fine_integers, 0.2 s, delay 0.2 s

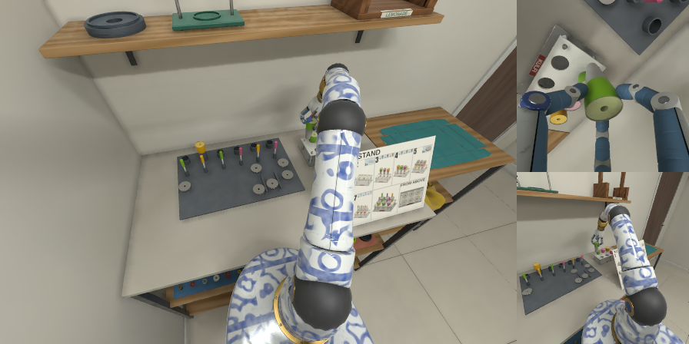R 679 -263 210, 32 1 -95, 93 19 32, 39, tips 0 -29 146, 23 13 146, -24 13 146. Base. Head -14 50. Camera 15 133 763, 62 -15 -77, -23 -97 0
67937,-26276,20954,18244,22242,3070,3911,0,-2862,14622,2269,1312,14565,-2445,1329,14553,0,0,0,-2367,8775

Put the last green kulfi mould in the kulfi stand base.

65302,-35406,19727,18771,21770,3023,2455,0,-1560,14162,820,399,13937,-1114,485,13958,0,-13,-1,-2370,8772
